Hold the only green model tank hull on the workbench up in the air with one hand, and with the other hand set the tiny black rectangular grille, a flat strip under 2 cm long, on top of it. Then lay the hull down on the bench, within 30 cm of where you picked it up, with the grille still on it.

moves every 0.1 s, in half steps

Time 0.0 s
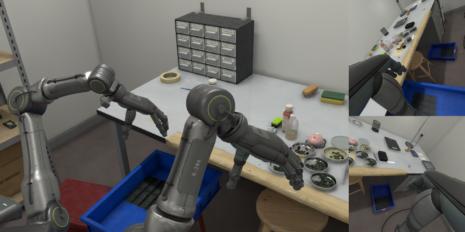C531 R541642406500600500600500508114t518487647i525624648m505625649r485625645l467623622e475652366 L463675511500600500400500492114t518513647i525376648m505376649r485375645l467377622e359646532

R496498497 L499498498
Lm500502500
Li498500500m500523498r500512501l500503502
Li495500500m500552482r500549492l502526508
R498500496 Li494500499m502564454r502570465l507563495
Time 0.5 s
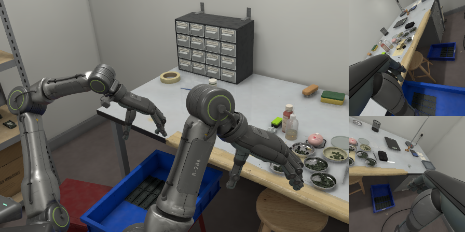C531 R541642406500600500600500508114t518487647i525624648m505625649r485625645l467623622e474652366 L463675511500600500400500492099t518513647i522376648m504416639r485409642l468394629e359646532

Li495500499m503546449r503560437l509572462
Lm502520464r503528448l506547446
Ll502513457
Lm500502492l499498481
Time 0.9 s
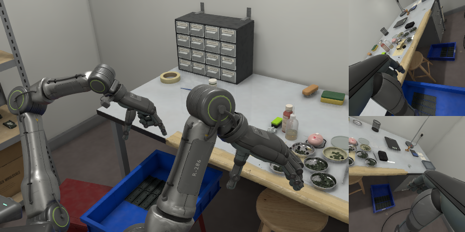C531 R541642406500600500600500508114t518487647i525624648m505625649r485625645l467623622e475652366 L463675511500600500400500492083t518513647i518376647m507448594r488453583l475455576e359646532

Lm500500494r500500497l500498494
Ll500499497
Ri499500500m500494500r500499500 Lr500500497l501500498
Ri497500500m500466495r500479501l500494503 Lr500500498
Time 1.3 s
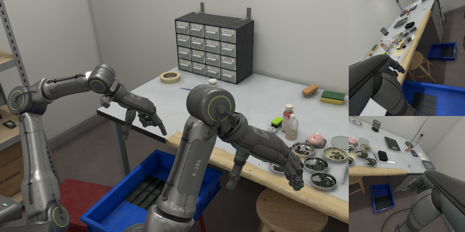C531 R541642406500600500600500508114t518487647i525624648m505621649r485624645l467623622e475652366 L463675511500600500400500492083t518513647i518376647m507448588r488453580l475453571e359646532

Ri495500500m501437470r501444487l503463507 Lr500500498
Ri494500499m502440449r503427452l508430486 Lr500499499
Rm503465448r503449440l508433452
Ri498502499m502489469r502481451l504465446
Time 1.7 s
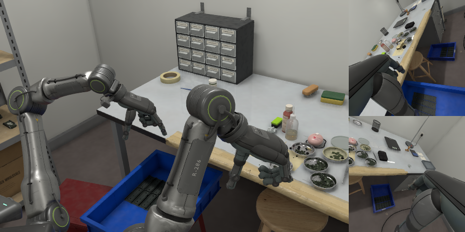C531 R541642406500600500600500508082t518487647i518620649m507553595r488548592l474546594e475652366 L463675511500600500400500492083t518513647i518376647m507448588r488452579l475453571e359646532

Rl501493465
Rm500499496l501501490
Rr500500497l501500498
R497496499m500500499l501500498 L496496497
R496492497e498492501 L496490497e503494501
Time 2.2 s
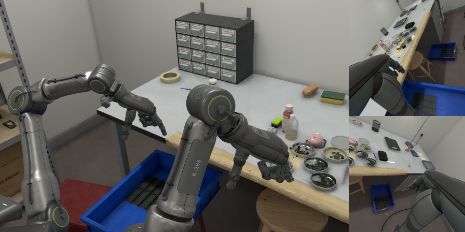C531 R541642406500600500600500508082t518487647i518621649m507552588r488548579l475546574e475652366 L463675511500600500400500492083t518513647i518376647m507448588r488452579l475453571e359646532

R496482497l500500498e499484503 L498482496e503484501
R498472496e501476502 L499472498e503472501
R498462496e501464502 L499462498e504462503
R498452496l500500499e498452501 L499450498e503454501
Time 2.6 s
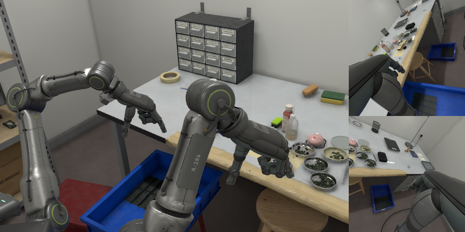C531 R541639406500600500600500508082t518487647i518621649m507552588r488548579l475546572e474648366 L463672511500600500400500492083t518513647i518376647m507448588r488452579l475453571e359642532

R496442497e492438502 L497440499e503444496
R496432497e480422504 L496430497e500434488
R496434497e484428504 L496434497e501438493
R498436496e489432504 L498436496e502440495
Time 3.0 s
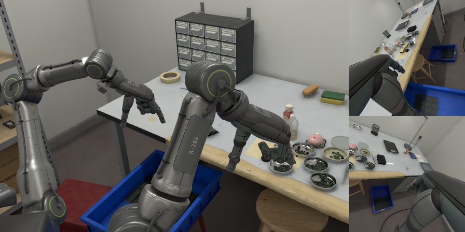C531 R541630406500600500600501508082t518487647i518621649m507552588r488548579l474546571e472637366 L463662511500600500400500492083t518513647i518376647m507448588r488452579l475453571e358632530

R499442498e496442502 L499442498e503444501
R499444498e499444503 L499444498e503444501
R496444497e499444503 L499442498e503444501
R496446497e503448501 L497444499e504446503
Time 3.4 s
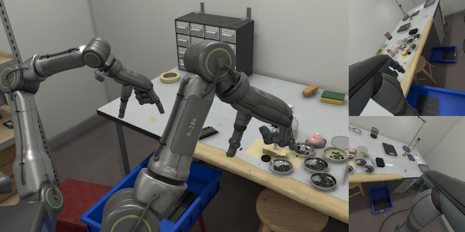C531 R541619406500600500600500508082t518487647i518621649m507552588r488548579l474546571e472627366 L463651511500600500400500492083t518513647i518376647m507448588r488452579l475453571e358623530

R496444497e499446503 L499442498e503446501
R498442496e496442502 L499442498e503444501
R498444496e499444503 L498442496e503444501
R496442497e496442502 L496442497e503444501
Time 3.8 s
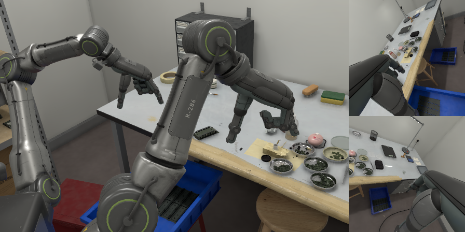C531 R541609406500600500600500508082t518487647i518621649m507552588r488548579l474546571e472618366 L463642511500600500400500492083t518513647i518376647m507448588r488452579l475453571e358613530

R496446497e501448502 L496444497e504446503
R496444497e496444502 L499442498e503446501
R496446497e501448502 L499444498e504446503
R498444496e498444501 L499444498e503444501
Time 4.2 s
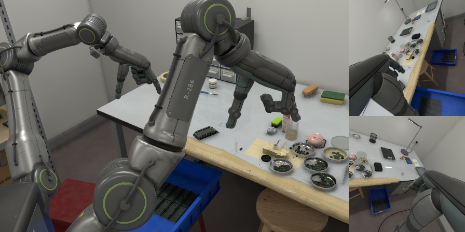C531 R541600406500600500600500508082t518487647i518621649m507552588r488548579l474546571e472609366 L463633511500600500400500492083t518513647i518376647m507448588r488452579l475453571e358604530

R498444496e498444501 L496444497e503444501
R498444496e496442502 L496442497e503446501
R495444496e498444501 L496442497e503446501
R495446496e501448502 L498444496e504446503
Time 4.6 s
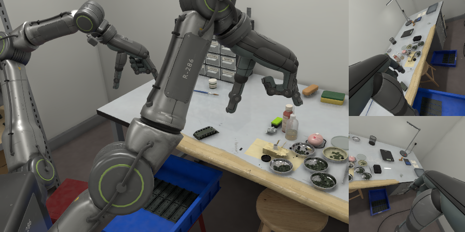C531 R541591406500600500600500508082t518487647i518621649m507552588r488548579l474546571e472600366 L463624511500600500400500492083t518513647i518376647m507448588r488452579l475453571e358595530

R496446497e501448502 L499446498e504446503
R498444496e496444502 L499444498e503444501
R496444497e496442502 L499444498e503444501
R496442497e496444502 L496442497e503446501
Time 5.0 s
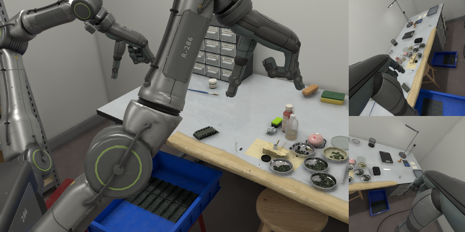C531 R541582406500600500600500508082t518487647i518621649m507552588r488548579l474546571e472591366 L463615511500600500400500492083t518513647i518376647m507448588r488452579l475453571e358586530

R495446496e503450501 L496444497e504448503
R498452496e510458501 L496450497e505452509
R498462496e516470500 L498460496e507460512
R498472496e512478500 L499470498e506470511
